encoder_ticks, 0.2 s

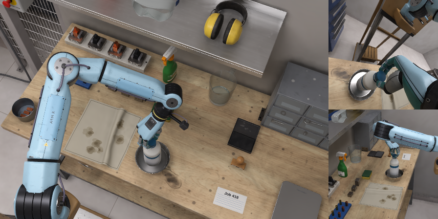R joints -22 72 -74 104 -133 -95 -47, 581 -250 212, 0 0 -100, -90 45 0, 26, tips 16 26 124, 25 67 126, 6 66 125, -10 43 56, -22 42 51. Torso joints 853. Camera 69 -527 1621, 42 18 -89, 40 -91 0
1803,2864,1209,3233,539,964,1509,26,16,26,124,25,67,126,6,66,125,-10,43,56,-22,42,51,853

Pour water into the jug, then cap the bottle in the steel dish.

1803,2864,1209,3233,539,964,1509,11,19,68,104,20,42,116,5,45,116,-10,43,56,-21,41,51,853
